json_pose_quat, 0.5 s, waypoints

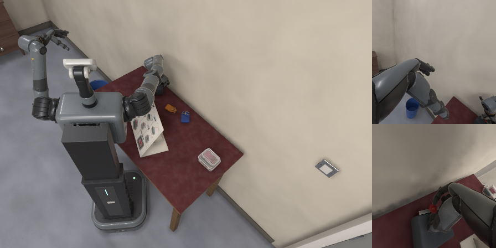R 644 -366 57, 5 8 -100, -39 -91 -9, 12, tips 17 26 107, 26 65 109, 6 44 75, -13 40 67. L 571 201 507, 25 -75 -62, -97 -19 -16, 96, tips 17 13 122, 29 -106 123, 6 -107 125, -18 -107 121. Base. Camera -715 -270 1476, 56 -14 -81, -11 -99 10
{"right": {"position": [0.644, -0.366, 0.057], "rotation": [0.045, -0.978, 0.202, -0.014], "gripper": 0.012, "thumb": [0.017, 0.026, 0.107], "index": [0.026, 0.065, 0.109], "middle": [0.006, 0.044, 0.075], "ring": [-0.013, 0.040, 0.067]}, "left": {"position": [0.571, 0.201, 0.507], "rotation": [0.219, 0.671, -0.598, 0.380], "gripper": 0.096, "thumb": [0.017, 0.013, 0.122], "index": [0.029, -0.106, 0.123], "middle": [0.006, -0.107, 0.125], "ring": [-0.018, -0.107, 0.121]}, "base": [0.000, 0.000, 0.000]}

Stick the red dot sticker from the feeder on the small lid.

{"right": {"position": [0.643, -0.368, 0.053], "rotation": [0.042, -0.978, 0.202, -0.011], "gripper": 0.009, "thumb": [0.018, 0.028, 0.106], "index": [0.026, 0.061, 0.107], "middle": [0.006, 0.044, 0.072], "ring": [-0.013, 0.040, 0.064]}, "left": {"position": [0.572, 0.199, 0.507], "rotation": [0.219, 0.671, -0.598, 0.379], "index": [0.029, -0.106, 0.124]}}
